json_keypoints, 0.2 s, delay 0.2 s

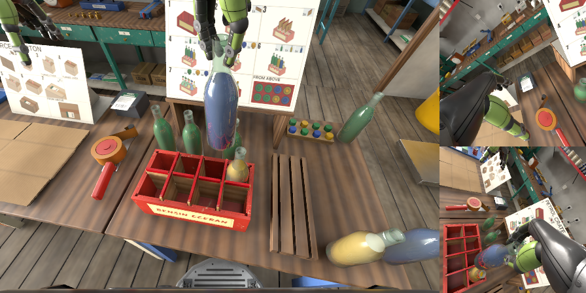R 383 1 467, 0 -1 -100, 78 62 0, 18, tips 15 29 124, 24 62 126, 6 62 125, -10 43 55, -22 42 51. L 522 389 415, 0 0 -100, -100 -1 0, 96, tips 15 12 123, 21 -106 124, 4 -106 125, -13 -107 122, -28 -104 102. Base. Head 0 52. Camera 99 3 600, 62 0 -79, 0 -100 0
{"right": {"points": [382.4, 2.2, 586.8, 367.8, -10.6, 466.8, 397.9, 13.3, 466.8], "thumb": [15.2, 28.6, 124.1], "index": [23.8, 61.9, 125.7], "middle": [5.7, 62.1, 125.2], "ring": [-10.2, 42.9, 55.4], "little": [-22.0, 42.2, 50.6]}, "left": {"points": [523.0, 389.8, 535.0, 464.5, 388.9, 415.2, 580.5, 389.6, 414.7], "thumb": [15.1, 12.0, 123.1], "index": [21.1, -105.6, 124.2], "middle": [4.0, -106.2, 125.3], "ring": [-12.5, -106.9, 121.5], "little": [-28.1, -104.4, 102.2]}, "base": [0.0, 0.0, 0.000], "head": [0.001, 0.901]}

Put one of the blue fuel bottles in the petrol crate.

{"right": {"points": [385.6, 21.7, 510.9, 376.6, 14.4, 390.9, 395.4, 28.8, 390.9], "thumb": [16.5, 52.7, 116.0], "index": [21.2, 48.1, 120.7], "middle": [5.3, 50.9, 120.0], "ring": [-10.5, 42.8, 55.6], "little": [-21.5, 42.2, 50.5]}, "left": {"points": [522.8, 388.8, 535.6, 464.3, 387.9, 415.9, 580.3, 388.7, 415.4]}, "base": [0.1, 0.0, 0.000], "head": [-0.001, 0.899]}
